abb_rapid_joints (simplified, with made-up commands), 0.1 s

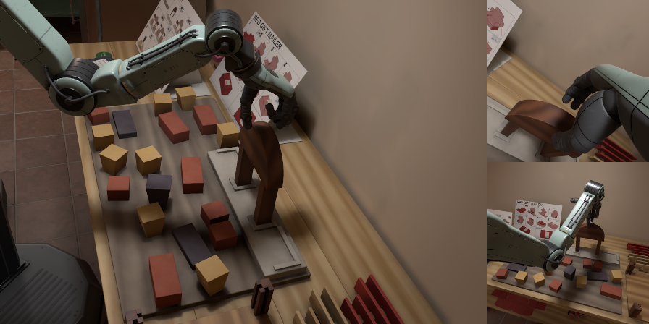R joints -21 33 93 12 -91 -20, 675 289 297, 2 -3 -100, 72 70 0, 57, tips 20 18 149, 31 94 150, 8 94 150, -13 48 82. Torso joints 765. Base. Camera 941 -586 926, -25 73 -64, 90 41 12
MoveAbsJ [-20.9,32.7,93.3,12.1,-90.7,-20.0], v10, fine, tool0;
g_MoveTo 56.9;
Set_thumb [19.6,17.9,149.0];
Set_index [30.8,94.1,150.2];
Set_middle [7.8,93.6,149.9];
Set_ring [-13.4,48.4,82.3];
Set_torso [764.8];
Set_base [0.0,0.0,0.0];

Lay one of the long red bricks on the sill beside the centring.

MoveAbsJ [-23.9,30.0,103.2,7.5,-96.9,-15.7], v400, fine, tool0;
g_MoveTo 69.6;
Set_thumb [19.6,10.9,149.0];
Set_index [30.9,101.1,150.2];
Set_middle [7.8,101.6,149.9];
Set_ring [-13.4,48.3,80.3];
